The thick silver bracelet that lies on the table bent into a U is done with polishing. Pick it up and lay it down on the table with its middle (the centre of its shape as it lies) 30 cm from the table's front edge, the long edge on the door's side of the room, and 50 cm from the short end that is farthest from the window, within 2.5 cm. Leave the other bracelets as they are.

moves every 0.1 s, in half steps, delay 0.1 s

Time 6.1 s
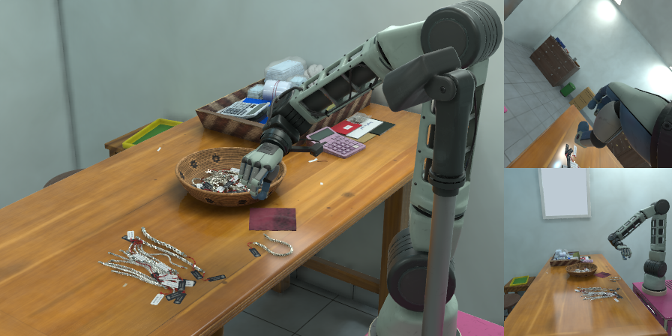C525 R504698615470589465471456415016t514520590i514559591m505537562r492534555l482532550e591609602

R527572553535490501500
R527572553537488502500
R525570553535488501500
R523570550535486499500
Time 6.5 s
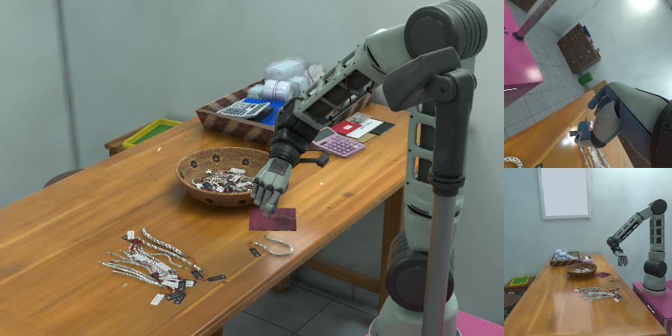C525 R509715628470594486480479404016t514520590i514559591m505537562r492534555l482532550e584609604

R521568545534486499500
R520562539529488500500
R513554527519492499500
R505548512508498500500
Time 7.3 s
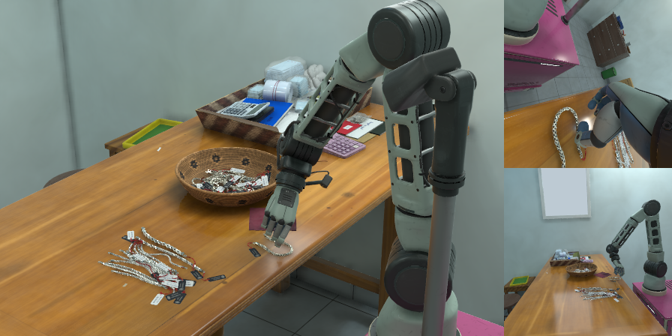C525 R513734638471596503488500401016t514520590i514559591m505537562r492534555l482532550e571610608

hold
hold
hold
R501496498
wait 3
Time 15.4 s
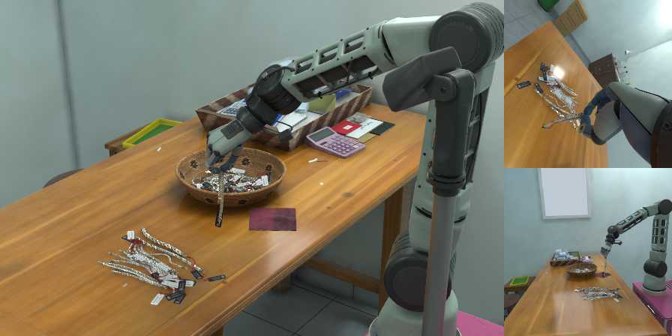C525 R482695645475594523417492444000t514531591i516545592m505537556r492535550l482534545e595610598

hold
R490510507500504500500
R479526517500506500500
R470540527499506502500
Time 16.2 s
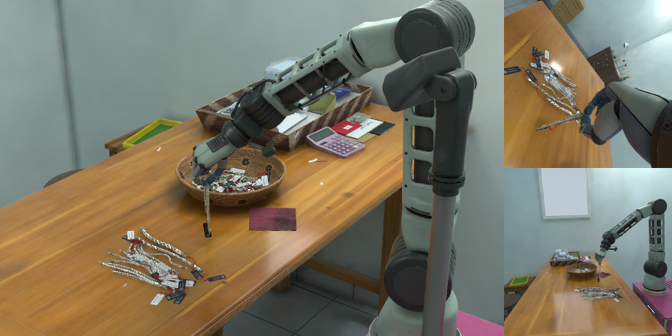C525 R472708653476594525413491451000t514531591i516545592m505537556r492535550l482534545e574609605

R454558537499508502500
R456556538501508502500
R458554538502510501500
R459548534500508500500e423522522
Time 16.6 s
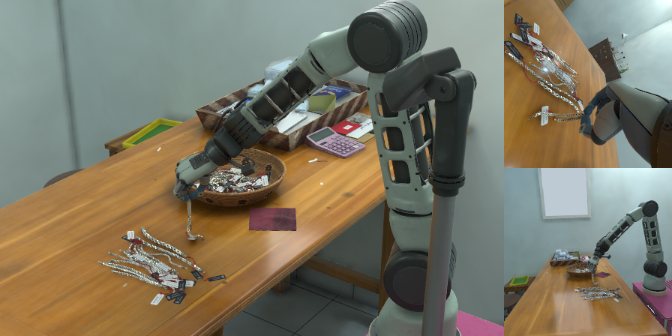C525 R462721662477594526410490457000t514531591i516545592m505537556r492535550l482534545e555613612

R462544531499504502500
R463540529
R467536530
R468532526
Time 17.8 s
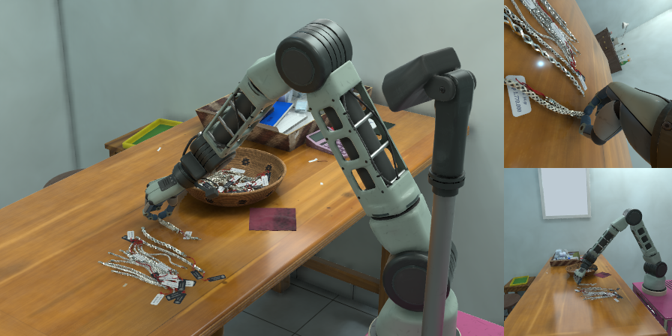C525 R445739676477594526409489460000t514531591i516545592m505537556r492535550l482534545e530624622

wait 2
Rt500499499i499502499m500500501r500500501l500500501
R502496499t499489501i498514500m500500504r500500503l500499503
Rt498483500i497521499m500500505
Rt499484500i498518499m500500504
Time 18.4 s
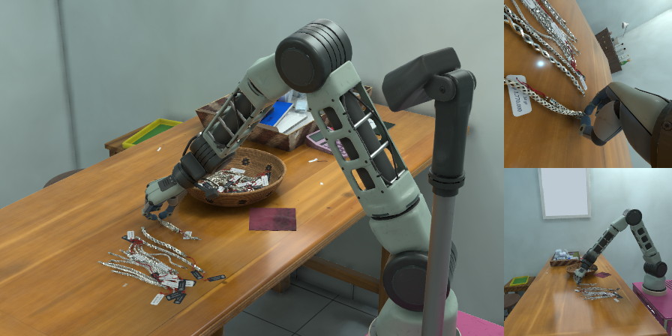C525 R445739676477594526409489460008t514525592i515553592m505537559r492534552l482533547e530624622

Rt500489500i499510499m500500503r500500502l500500501
Rt500496499l500500501
Rr500500502l500500501
Rt500500499l500500501
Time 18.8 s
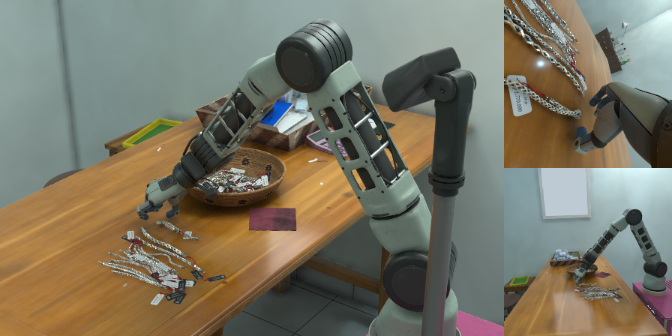C525 R445739676477594526409489460028t513512591i513567591m505537563r492534554l482533549e530624622

R501496498l500500501
R501492498r500499501
R502482499
R502472499
R505458497
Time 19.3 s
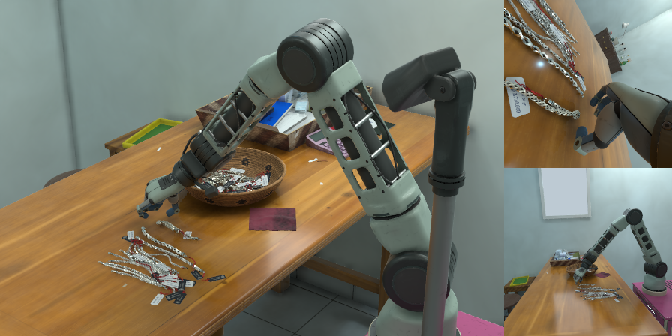C525 R445737676477594526409489460028t513512590i513567591m505537563r492534556l482533549e532623621

R508444494
R515428490
R523418486
R533416480
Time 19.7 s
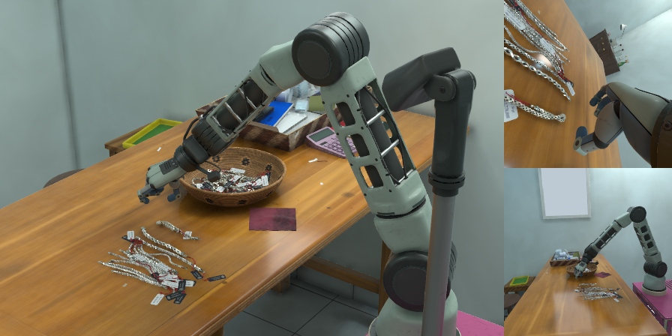C525 R447724674477594527409489460028t513512590i513567591m505537563r492533556l482533549e543617616

R540418476
R542428476
R539440478
R533456480
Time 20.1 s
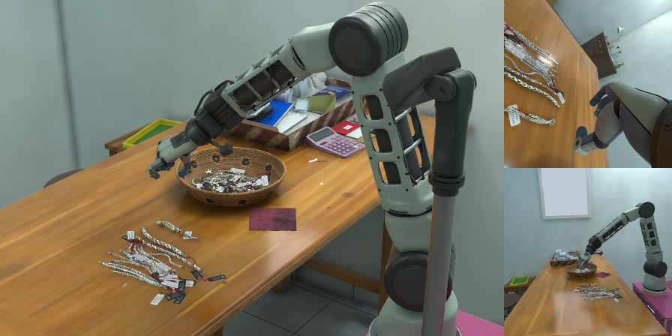C525 R455709670477594527409489460028t513512590i513567591m505537563r492533556l482533549e555613611

R525468484
R515482490
hold
hold
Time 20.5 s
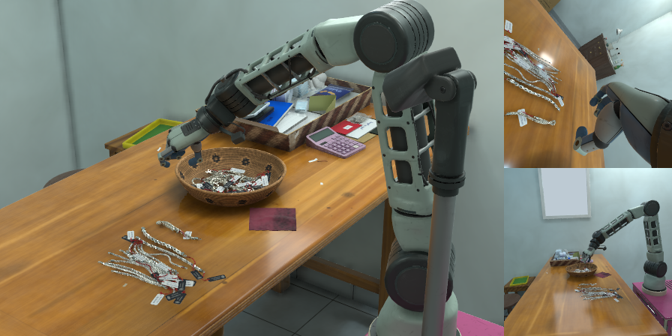C525 R460702667477594527409489460028t513512590i513567591m505537563r492533556l482533549e564611608

hold
hold
hold
hold
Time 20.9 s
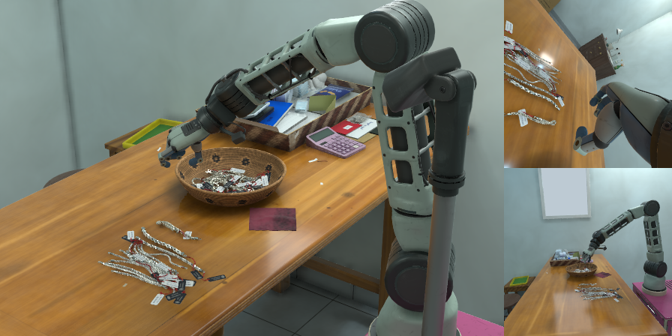C525 R460702667477594527409489460028t513512590i513567591m505537563r492533556l482533549e564611608

hold
hold
hold
hold
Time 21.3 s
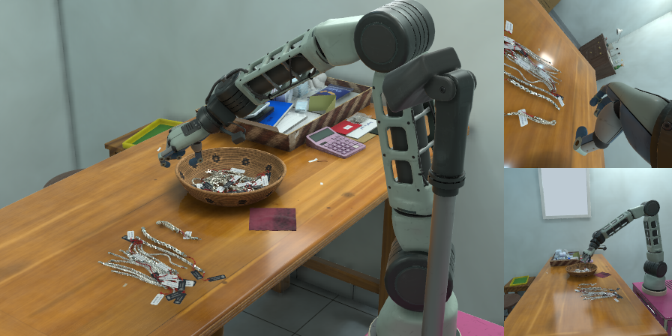C525 R460702667477594527409489460028t513512590i513567591m505537563r492533556l482533549e564611608

done
